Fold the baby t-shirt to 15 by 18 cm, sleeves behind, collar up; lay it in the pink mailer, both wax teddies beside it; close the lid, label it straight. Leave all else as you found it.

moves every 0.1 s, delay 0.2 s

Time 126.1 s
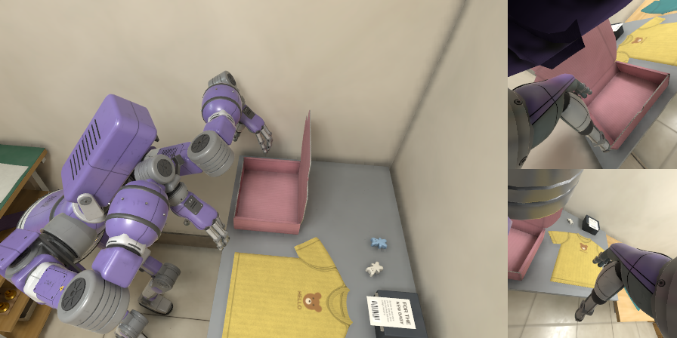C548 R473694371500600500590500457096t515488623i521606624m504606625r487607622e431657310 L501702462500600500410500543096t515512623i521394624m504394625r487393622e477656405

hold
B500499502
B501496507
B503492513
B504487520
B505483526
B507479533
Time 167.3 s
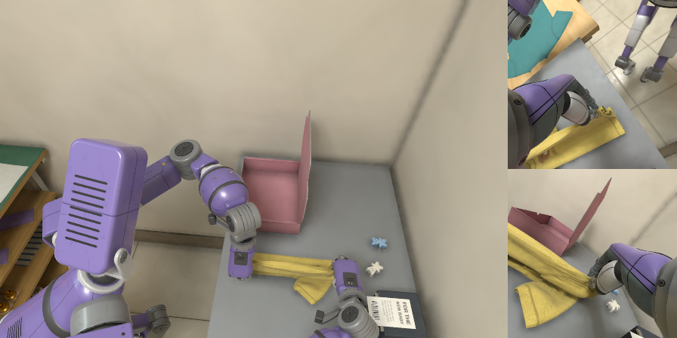C548 R562729358504589545509455589000t512546621i520558625m504559625r488553622e505714272 L494729365504589545508454589000t516456623i521442626m504445624r488449621e456683425

R500510492502500500500 L499510493503500499500
R499509492502500500500 L499510492
R499509492502500500500 L499509491502500500500
R499510492502500500500 L499509492502500500500
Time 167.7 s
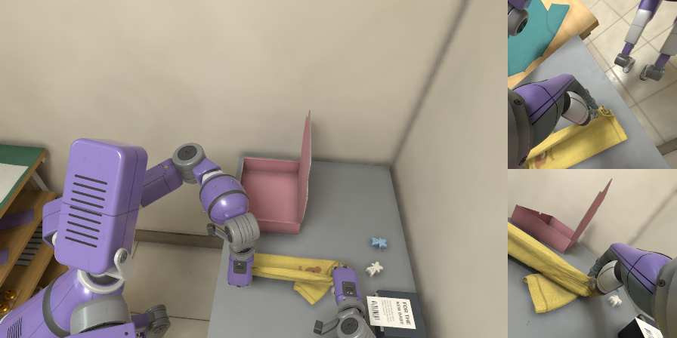C548 R562733355504587548509451587000t512546621i520558625m504559625r488553622e503718269 L494733362505587549508451587000t516456623i521443626m504445624r488449621e458685422

R499508492502500499500 L500509492502500500500
R499509492502500499500 L499509492502500500500
R499509491502500500500 L499508491502500500500
R500508490502500500500 L499508491502500500500
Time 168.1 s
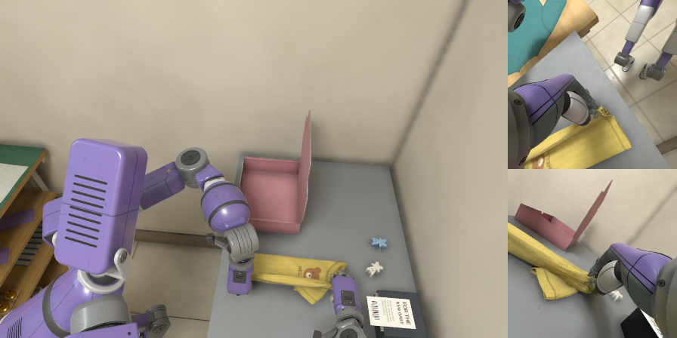C548 R562737352505586551508449585000t512546621i520558625m504559625r488553622e501721266 L493737359505586551508449585000t516456623i521443626m504445624r488449621e461686419

R500507490502500500500 L499507491502500499500e505497490
R499507490502500500500 L499506490502500499500
R499506490 L499505489
R499505490501500500500 L499506489501500500500
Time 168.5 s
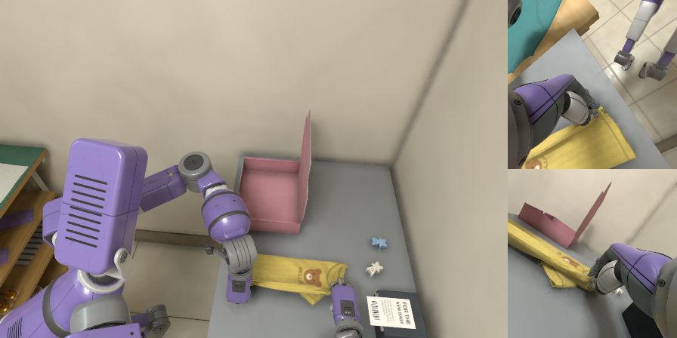C548 R562740348505584554508446584000t512546621i520558625m504559625r488553622e499724263 L493740355506584554507446584000t516456623i521443626m504445624r488449621e463686415

R499504490501500500500 L499505490501500500500
R499504491 L499503491
R499502493 L499502493
R499502496 L500501496
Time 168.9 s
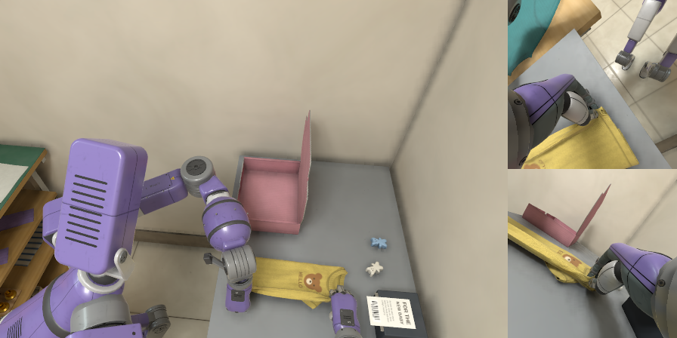C548 R561742343505583555508445583000t512546621i520558625m504559625r488553622e497725260 L493742350506583555507444583000t516456623i521443626m504445624r488449621e465686411

R500501498 L500501498
hold
L500500500501500500500
hold
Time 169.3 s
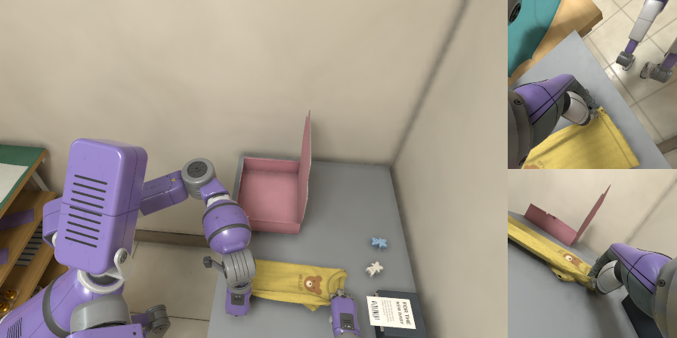C548 R561743342505583555508445583000t512546621i520558625m504559625r488553622e497726259 L492743349506583555507444583000t516456623i521443626m504445624r488449621e466687409

R500500500501500500500
Re500497498
hold
hold
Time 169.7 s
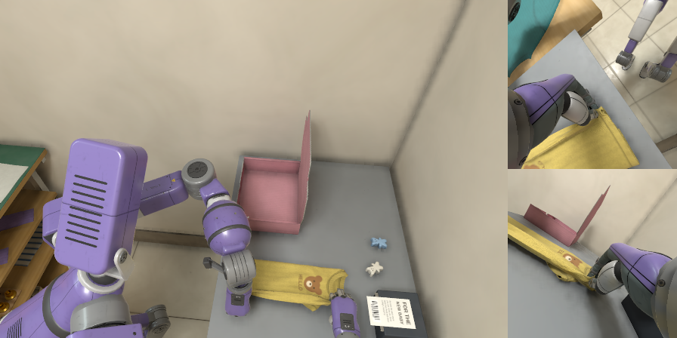C548 R561743342505583556508444582000t512546621i520558625m504559625r488553622e497726259 L492743349506583556507444582000t516456623i521443626m504445624r488449621e466687409

hold
R500497500499500500500 L500496500499500500500
R500492500498500500500 L499492500
R500487501498500500500 L499487501498500500500
R500484501498500500500 L500484501497500501500
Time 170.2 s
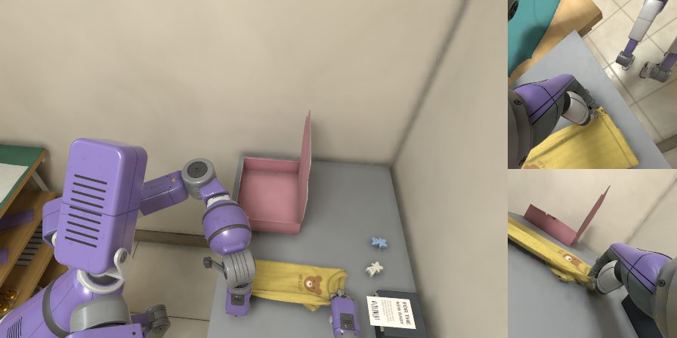C548 R561742342505583555508444583000t512546621i520558625m504559625r488553622e497725259 L493742349506583556507444583000t516456623i521443626m504445624r488449621e466686409

R501483502497500500500 L500483502497500501500
R501482502497500500500 L500483502497500500500
R500482503497500501500 L500483503497500500500
R500484503497500501500 L500484503498500501500
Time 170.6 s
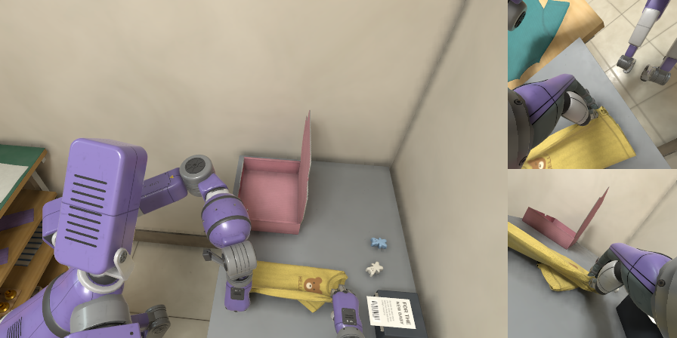C548 R561736342505585552508447585000t512546621i520558625m504559625r488553622e498721259 L492736349505585552508447585000t516456623i521443626m504445624r488449621e465684411

R501483504497500500500 L501483504498500501500
R501484505497500500500 L501484505497500500500e495492507
R501483507497500500500 L501484507497500500500
R501484508 L500484508497500500500
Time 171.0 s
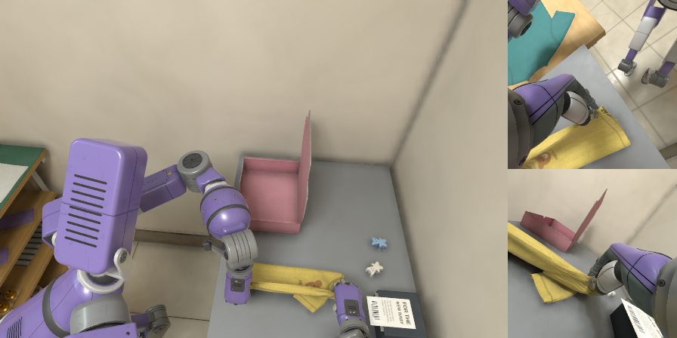C548 R561729343504587548509452587000t512546621i520558625m504559625r488553622e501716260 L492729350504587549508451587000t516456623i521442626m504445624r488449621e464682413

R501484509498500500500 L500484509497500500500
R501485510497500500500e506485510 L501485510498500501500
R501485510497500500500 L501486510498500501500
R501487510497500501500 L501487510497500500500
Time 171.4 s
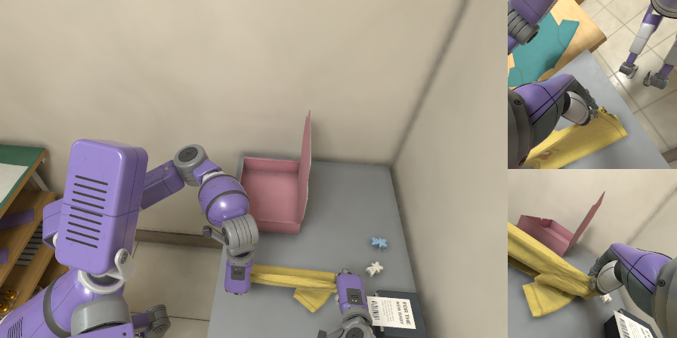C548 R561722347504589545509455589000t512546621i520558625m504559625r488553622e503713264 L493722353505589545508455589000t516456623i521442626m504445624r488449621e461680417

R501489511497500501500 L501489511497500500500
R501488512497500500500 L501489512498500500500
R501489513 L501489513498500500500
R502490514498500500500 L501489514497500501500
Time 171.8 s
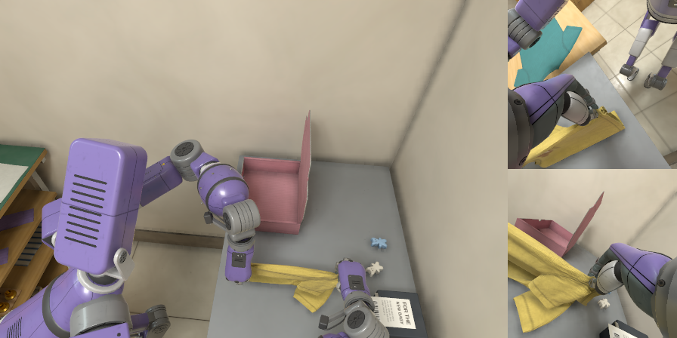C548 R562716351503591541509459591000t512546621i520558625m504559625r488553622e505707268 L493716358504591541508459591000t516456623i521442626m504445624r488449621e459678420

R502490515497500500500 L501490516497500501500
R501491516497500500500 L502491516498500500500
R501493514498500500500 L502493514498500500500
R501493513498500500500 L501494513
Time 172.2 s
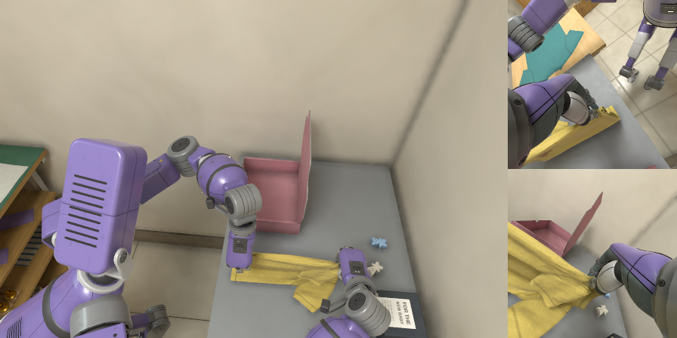C548 R562712357503593537509462592000t512546621i520558625m504559625r488553622e507703275 L494712364504593537509463592000t516456623i521442626m504445624r488449621e456678424

R501496510498500500500 L500496510499500500500
R501497507 L500497507499500500500
R501499504
L501500501
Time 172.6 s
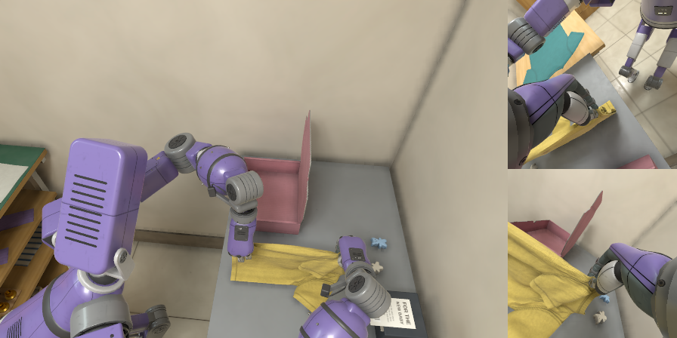C548 R563709362503594534509465593000t512546621i520558625m504559625r488553622e508699281 L494709369504594535509465593000t516456622i521442626m504445624r488449621e453679427

hold
L500500500
hold
hold
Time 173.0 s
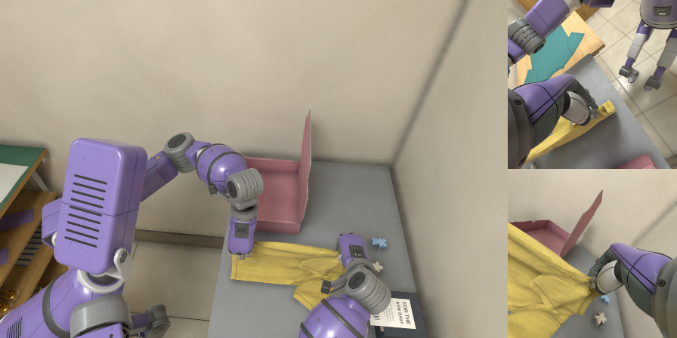C548 R563709363503594534509466594000t512546621i520558625m504559625r488553622e509699282 L494709370504594535509465593000t516456622i521442626m504445624r488449621e453679428

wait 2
R500501497 L500501498
R499502494 L499502495
R499504491502500500500 L499504492501500500500
R499506490 L499505490502500500500e503497495
R499507488502500500500 L499507488503500500500e504495493
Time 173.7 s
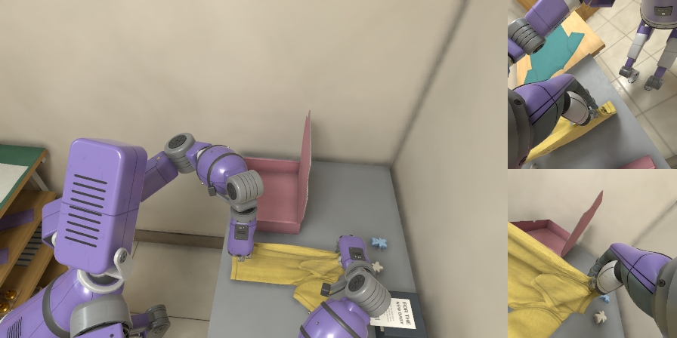C548 R563710362503594535509465593000t512546621i520558625m504559625r488553622e508699281 L494710369504594535509465593000t516456622i521442626m504445624r488449621e453679427

R499506488502500500500 L498507488e505498493
R499506489503500500500 L499506489502500500500
R499506490 L499506490502500499500
R499507489502500500500 L499507490502500499500
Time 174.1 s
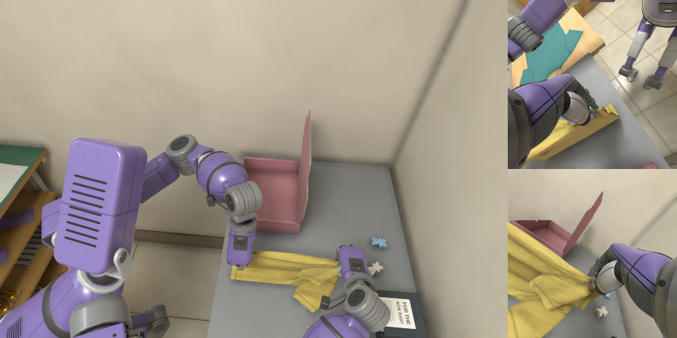C548 R562712357503593538509462592000t512546621i520558625m504559625r488553622e507703275 L494712364504592538509462592000t516456623i521442626m504445624r488449621e455678425

R499507489502500499500 L499507490502500500500
R499508489502500500500 L499507490502500500500
R499508490502500500500 L499508490502500500500
R499507490503500500500 L499508490502500500500
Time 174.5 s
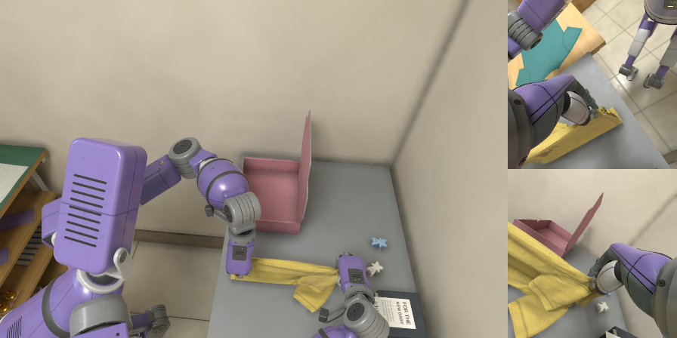C548 R562715352504591541509459591000t512546621i520558625m504559625r488553622e506706270 L493715360504591541509459591000t516456623i521442626m504445624r488449621e458678421

R499508490503500500500 L499508489503500500500
R499509490e496505489 L499508490
R500509490502500500500e496504489 L499509490502500499500
R500508491503500499500 L499509491502500499500
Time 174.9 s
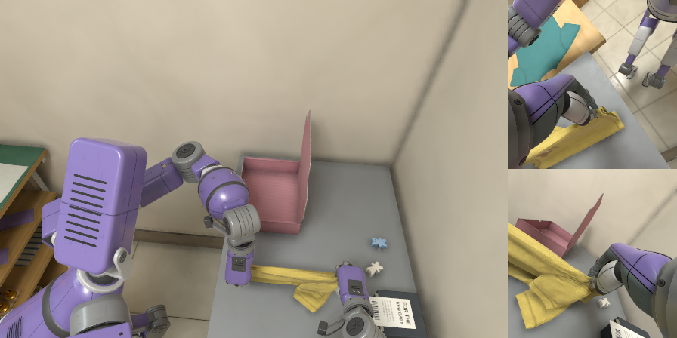C548 R561719348504590544509456589000t512546621i520558625m504559625r488553622e504710266 L493719355504589545509455589000t516456623i521442626m504445624r488449621e460678418

R499509490 L499509491502500500500
R499510491502500500500 L499510491502500500500
R500510492502500500500 L499509492503500500500
R499510493502500500500 L499509492e503498493
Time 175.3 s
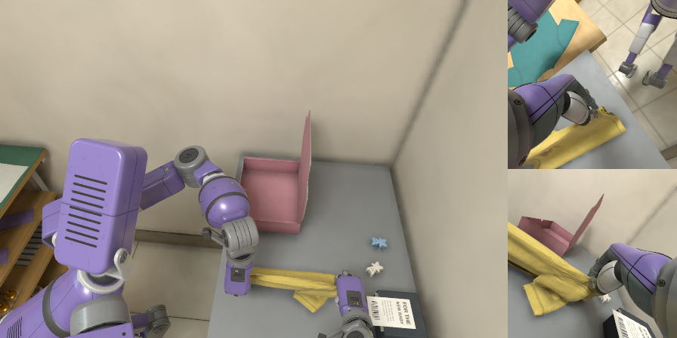C548 R561722344505588547508453588000t512546621i520558625m504559625r488553622e502712261 L493723351505588547508453588000t516456623i521442626m504445624r488449621e462679414

R499511492502500500500 L499510493502500500500
R499510493503499500500 L499511493502500499500
R500511493 L499512493502500499500
R499512493502500500500 L499512493502500500500
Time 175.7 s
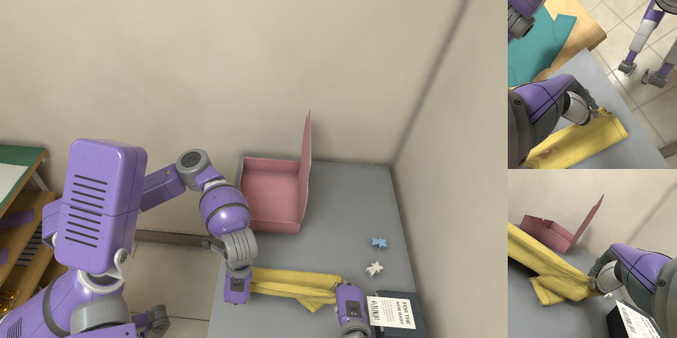C548 R561727341505587550508450586000t512546621i520558625m504559625r488553622e500716258 L492727348505586550508450586000t516456623i521442626m504445624r488449621e464679411

R499511493502500500500 L499511493502500500500
R499511493503500500500 L500510493502500500500
R500510493 L500510493502500500500
R500510493502500500500 L499509493502500500500
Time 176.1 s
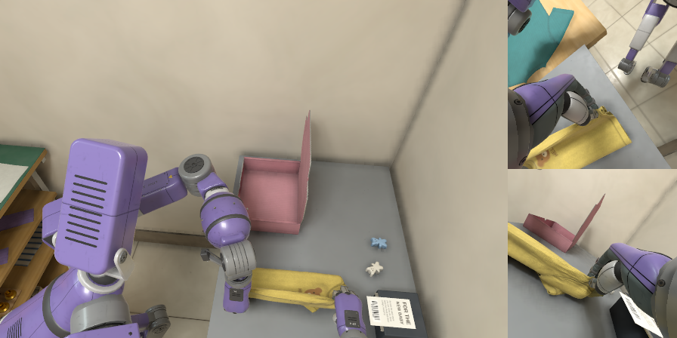C548 R560731338504585553508447584000t512546621i520558625m504559625r488553622e498719256 L492732345505585553508447584000t516456623i521442626m504445624r488449621e466681408

R499508494 L499508494502500499500
R499506496501500500500 L499506496
R500504497 L499504497501500500500
L500503499
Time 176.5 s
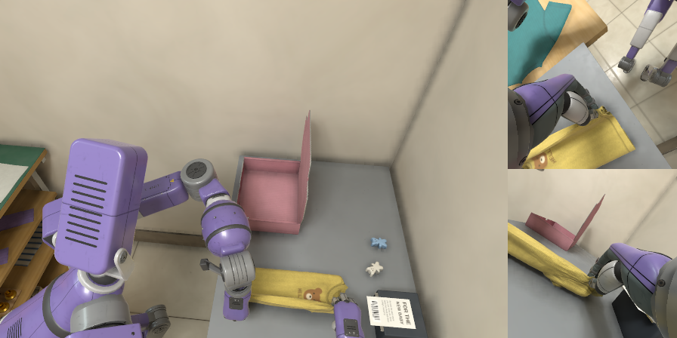C548 R560735336504583555508445583000t512546621i520558625m504559625r488553622e496722255 L492735343506583555508444583000t516456623i521443626m504445624r488449621e467682404

hold
R500500500 L500500500
hold
hold
R500501499 L500501499
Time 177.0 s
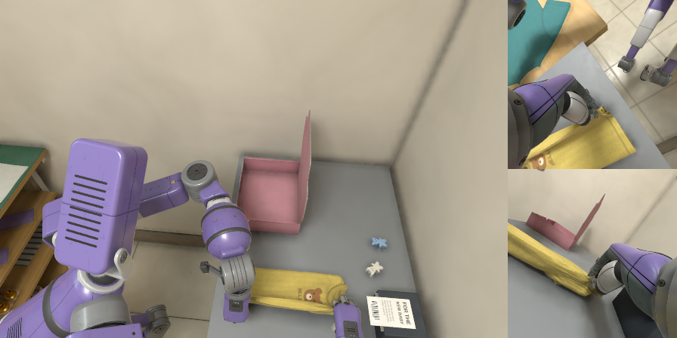C548 R560736335504583555508445583000t512546621i520558625m504559625r488553622e496722254 L492736342506583556508444582000t516456623i521443626m504445624r488449621e468683403

R500502497 L499502497
R500503495 L499503495
R499504495 L499504493
R499505494 L500505493
R499506494 L500505494
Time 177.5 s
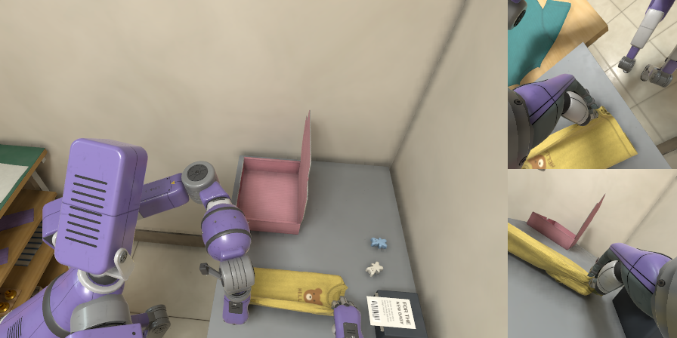C548 R560737334504583555508445583000t512546621i520558625m504559625r488553622e495722254 L492737341506583556508444582000t516456623i521443626m504445624r488449621e468683402

R500506494 L499505494
R500506494 L499506494
R500506494 L500506495
R500506495 L500506495
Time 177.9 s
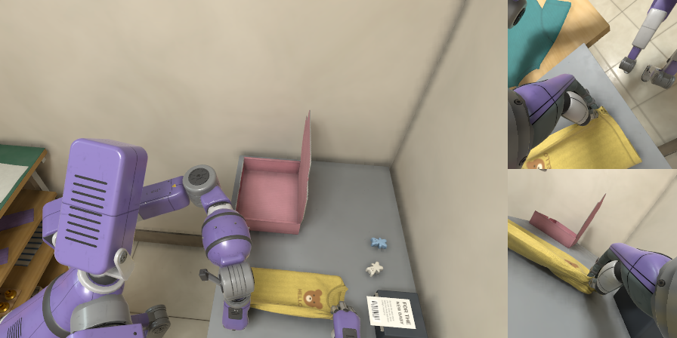C548 R560739331504583555508444583000t512546621i520558625m504559625r488553622e494723252 L491739338506583556508444582000t516456623i521443626m504445624r488449621e469684400

R500506496 L499506496
R499505497 L499506497
R499504498 L500505498
R500503499 L500503499
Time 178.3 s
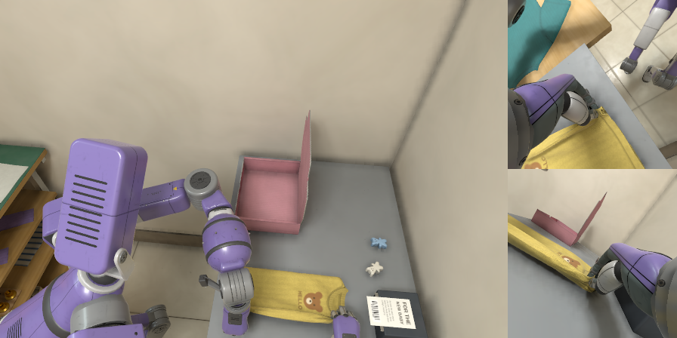C548 R560742329504583555508444583000t512546621i520558625m504559625r488553622e493724252 L491742336505583556508444582000t516456623i521443626m504445624r488449621e470686398

hold
R500501500
hold
hold
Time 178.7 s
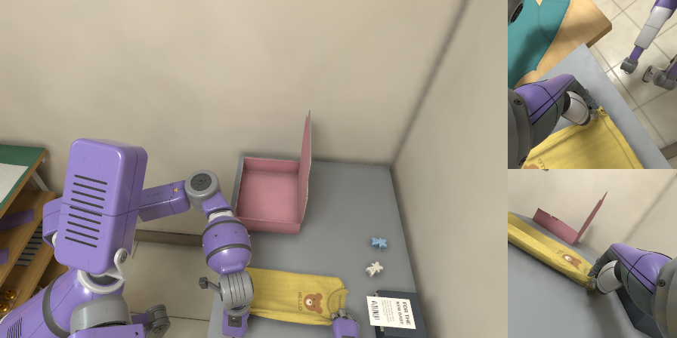C548 R560743329504583555508445583000t512546621i520558625m504559625r488553622e493725251 L491743336506583556508444582000t516456623i521443626m504445624r488449621e470687398

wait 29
Rt507527485i500478491 Lt504470483i499523490m501508497
Rt505512495i500487495m500493497r500502500 Lt502484493i499514495m501504499r500497500
Rt504494501i501498499m500498499r500506500 Lt500503501i500502499m500498501r500493500
R500499500t504489503i502501500m501500500r500506500 L500499499t500508502i501499500m500496501r500492500
Rt504488503i501501500m501500500 Lt500509502m500496501
Rt502491502 Lt500508501i501498500
Rt500497501 Lt500503500m500499500
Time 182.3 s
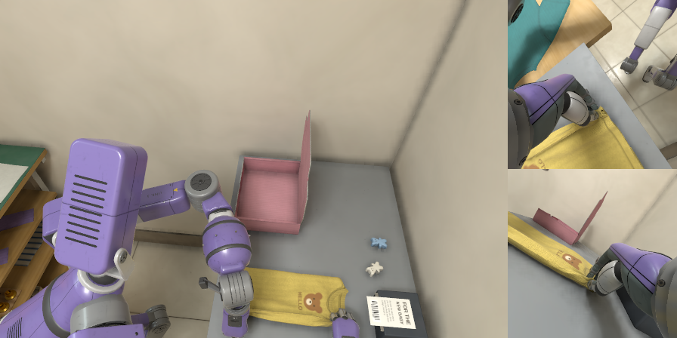C548 R560743329504583555508445583003t514541623i521558625m504558625r488557622e493725251 L491743336506583556508444582002t515460624i521443626m504443625r488443621e470687398

Rr500501500 Lt500499500i500500499m500501500r500501500
R500500499t499500500i500502500m500502500r500503500 Lt500501500i500498500m500498500r500498500
R500499499t500501500i500501500m500501500r500501500e500497498 L500499500t500499500i500499500m500499500r500499500
R500498499t500497500i500504500m500504500r500504500e500496497 L500499499t500504500i500496501m500496500r500496500
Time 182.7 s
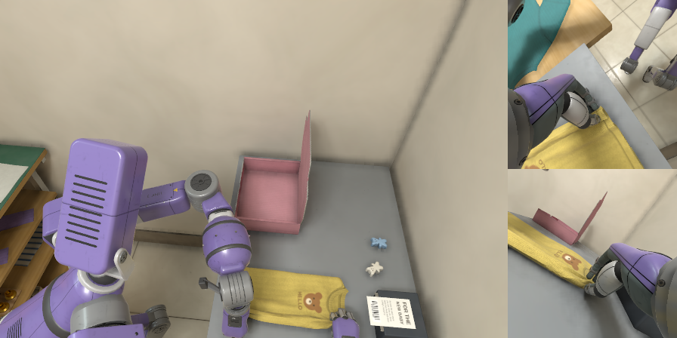C548 R560743329504583555508445583011t515533625i521559625m504559625r488559622e493725251 L491743335506583556508444582009t515466625i521441625m504441625r488441621e470686398

R500498499t500500499i500501500m500501500r500500499 L500498499t500501500i500499500m500499500r500499500
R500499499t500495500i500505500m500505500r500505500 L500498499t500505500i500495500m500495500r500495500e500496498
R500498499t500499500i500501500m500501500r500501500 L500498498t500501500i500499500m500499500r500499500e500496498
R500496497t500496500i500504500m500504500r500504500 L499497497t500504500i500496500m500496500r500496500e500497498
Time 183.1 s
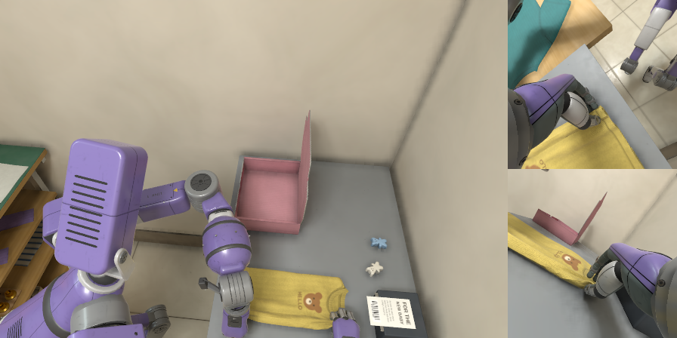C548 R560742328504583555508445583015t515532624i521561625m504562625r488562621e493724250 L491742335506583556508444582014t515468625i521439626m504438625r488438621e470686397

R499495495t500500499i499500500m499500500r499500500 L499495495499500500500t500500499i499500500m500501500r500501500e500497498
R499493494499500500500t500497500i500503500m500503500r500503500 L499493493498500500500t500503500i500497500m500497500r500497500
R499492492498500500500t500499500i500501500m500501500r500501500 L499492491t500500499i500501500m500501500r500501500
R499490492498500500500t500497500i500503500m500503500r500503500 L499490492499500500500t500503500i500497500m500497500r500497500
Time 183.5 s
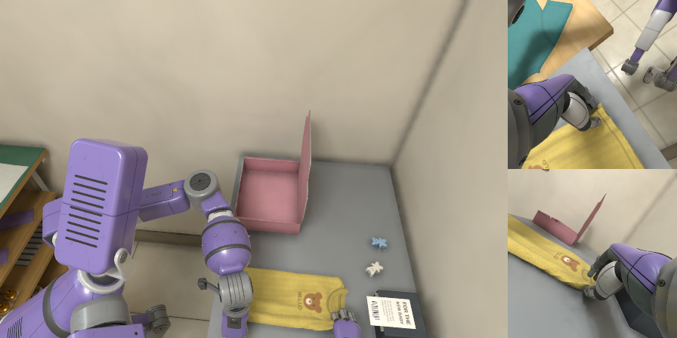C548 R559741327504583555508445583020t515530624i521564625m504564625r487565622e493723250 L491740333506583555508445583019t515470624i521436626m504436625r488435621e470685396

R499489493t500499500i500501500m500501500r500501500 L500489493498500500500t500501500i500500499m500499500r500499500
R500488495497501500500t500497500i500502500m500502500r500502500 L500488496496499500500t500503501i500497500m500497500r500497500
R500487496494502501500t500499500m500501500 L501487500494498501500t500501500i500499500m500499500r500499500
R499486497492502501500t500498500i500502500m500502500r500502500 L501486502492497501500t500503500i500497500m500497500r500498500
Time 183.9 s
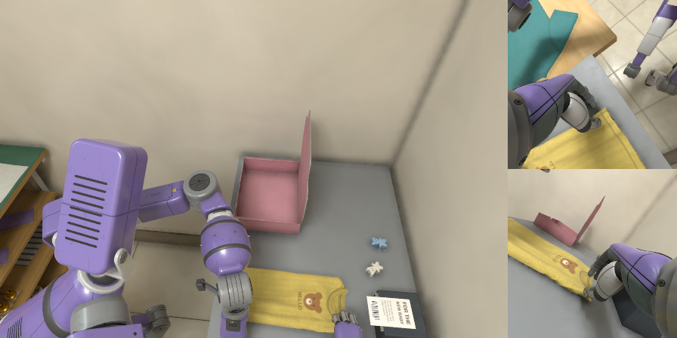C548 R559736323505585553508447584025t515527624i521567625m504567625r487567622e493721248 L491736330506585553508447584023t515472624i521434625m504434625r488433621e470683395

R499485498492503501500t500499500i500501500m500501500r500501500 L502486501492497501500t501500500i500500501m500500499r500501500
R499484498492503501500t500498500i500502500m500502500r500502500 L503484501492497500500t500502500i500498500m500498500r500498500
R499484498492503501500t500499500i500501500m500501500r500501500 L503484501492497500500t500501500m500499500r500499500
R499482499491503501500t500498500i500502500m500502500r500502500 L503482501492497500500t500502500i500498499m500497500r500497500
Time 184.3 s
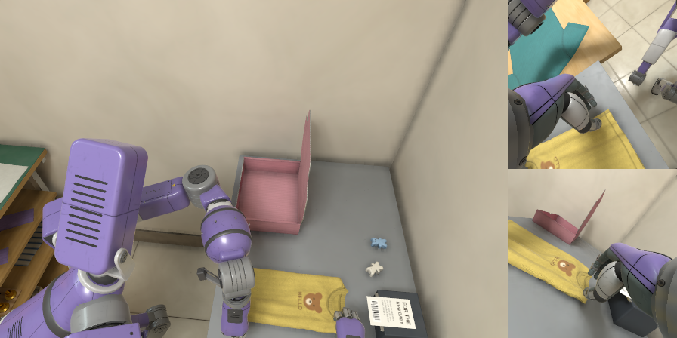C548 R559730322505590543512457589028t515526624i521568625m504568625r487569622e493715246 L491730330503590543505457590027t515474624i521432626m504432625r488432621e469683399

R498481500492503501500 L503481501492497501500t500502500i500498500m500498500
R499485500494502501500 L503485501494498501500e496496509
R500494500
hold
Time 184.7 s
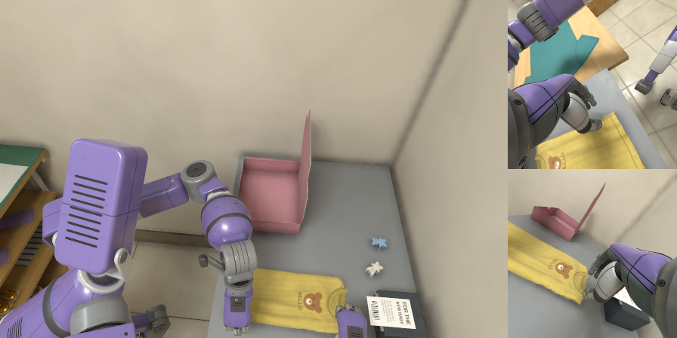C548 R558723321506595532517468593032t514524624i521570625m504570625r487571622e495710247 L492723330500595532501468595031t515476624i521430625m504430625r488430621e468683404

L500501500500500500500
L500500500
B499502499
B497508496
B493515492
